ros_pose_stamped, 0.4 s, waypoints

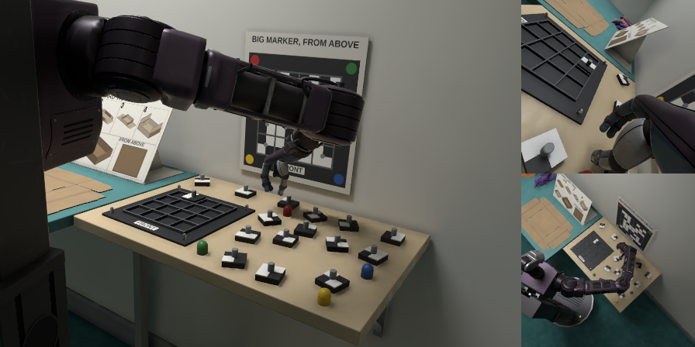R 524 -278 65, 0 0 -100, 50 86 0, 24, tips 13 21 105, 19 58 106, 6 58 105, -8 34 55, -18 33 50. Base. Camera -483 -465 404, 94 21 -28, 23 -97 6
pose: {position: {x: 0.5242, y: -0.2785, z: 0.0652}, orientation: {x: 0.260, y: 0.966, z: 0.001, w: 0.001}}
gripper: {position: 0.0239}
thumb: {thumb_x: 0.0127, thumb_y: 0.0211, thumb_z: 0.1048}
index: {index_x: 0.0194, index_y: 0.0576, index_z: 0.1058}
middle: {middle_x: 0.0055, middle_y: 0.0576, middle_z: 0.1052}
ring: {ring_x: -0.0081, ring_y: 0.0337, ring_z: 0.0553}
little: {little_x: -0.0176, little_y: 0.0328, little_z: 0.0496}
base: {forward: 0.0000, left: 0.0000, turn_left: 0.000}

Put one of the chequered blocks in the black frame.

pose: {position: {x: 0.5279, y: -0.3736, z: 0.0583}, orientation: {x: 0.329, y: 0.944, z: 0.001, w: 0.002}}
gripper: {position: 0.0241}
thumb: {thumb_x: 0.0126, thumb_y: 0.0212, thumb_z: 0.1048}
index: {index_x: 0.0193, index_y: 0.0575, index_z: 0.1058}
middle: {middle_x: 0.0055, middle_y: 0.0583, middle_z: 0.1053}
ring: {ring_x: -0.0082, ring_y: 0.0337, ring_z: 0.0545}
little: {little_x: -0.0179, little_y: 0.0331, little_z: 0.0492}
base: {forward: 0.0001, left: -0.0001, turn_left: 0.000}
